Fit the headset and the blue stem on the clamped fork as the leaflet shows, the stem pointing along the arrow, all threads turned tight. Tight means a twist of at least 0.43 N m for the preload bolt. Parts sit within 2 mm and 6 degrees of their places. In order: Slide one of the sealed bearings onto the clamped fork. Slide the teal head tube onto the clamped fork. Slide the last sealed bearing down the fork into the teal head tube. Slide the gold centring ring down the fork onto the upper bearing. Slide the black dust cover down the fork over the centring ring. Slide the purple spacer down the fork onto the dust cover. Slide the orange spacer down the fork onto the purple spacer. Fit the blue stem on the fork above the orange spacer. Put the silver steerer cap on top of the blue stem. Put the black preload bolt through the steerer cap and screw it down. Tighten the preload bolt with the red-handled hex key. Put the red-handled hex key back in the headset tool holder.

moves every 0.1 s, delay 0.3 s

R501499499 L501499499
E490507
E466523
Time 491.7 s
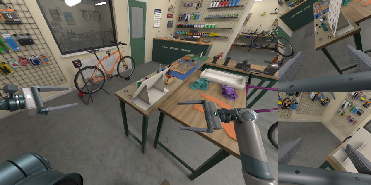C536 R556601336407527523511460591128e619635253 L406582352556542572566531431128e363622253 E520537

L500498498 E440541
E426550
E434544
L501499499
hold
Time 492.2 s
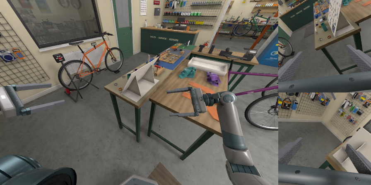C542 R538599344404527508497460592128e614633273 L388580337544542580576531442128e361619232 E511543

hold
hold
hold
hold
hold
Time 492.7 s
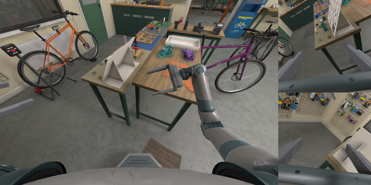C549 R516596351404527490480460589128e604630294 L370577315528542586585531457128e362617208 E500550

R501498498 L501498499
R501493498e500494500 L501493499e500494500
R501485499e500486500 L501484499e500486500
R501476499e500477501 L501475498e499477501
R501470499e500473503 L501469498e497471502
R501469499e500472503 L501469499e497471502
R501470499e500473502 L501470499e498472501
R501473499e500474501 L501472499e499473501
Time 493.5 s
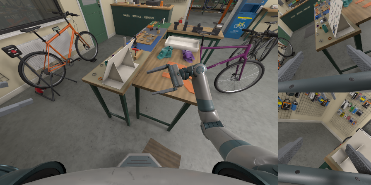C549 R516596351404527490480460589128e604631294 L370577315528542586585531457128e362618208 E500550

R501474499e500475500 L501474499e500475500
R501475499e500475500 L502474499e500475500
R501476499e499476499 L502476499e501476500
R501481499e499478497 L501481499e504480498
Re499486497 L501489498e504488498
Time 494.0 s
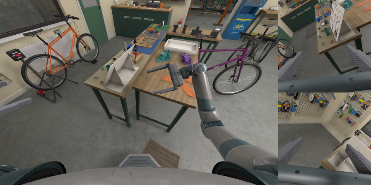C549 R516595351404527490480460589128e604631295 L370576315528542586585531457128e361617208 E500550

hold
hold
R501498499
hold
L501498499
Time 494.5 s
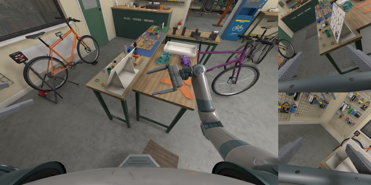C549 R516597351404527490480460589128e604630294 L370578315528542586585531457128e363617208 E500550

R503498498
R511494494
R521489489
R533483483
R542479478
R547477476e531490485
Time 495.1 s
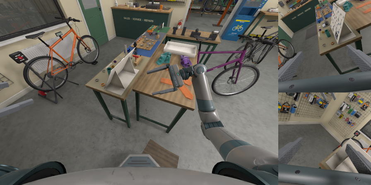C549 R517596350404527490480460589128e605630294 L370577315528542586585531457128e363617208 E500550

R549475475e531489484
R549475475e531487484
R549475475e532486483
R549475474e532485482
R548475474e531484482
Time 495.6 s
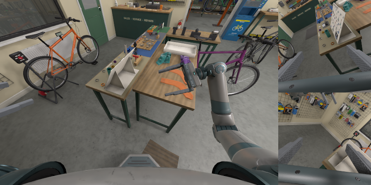C549 R534587342404527491480460589128e617626288 L370577315528542586585531457128e362617208 E500550

R546476475e529483482
R543478477e525484483
R536481482e520486487
R527486486
R515492492
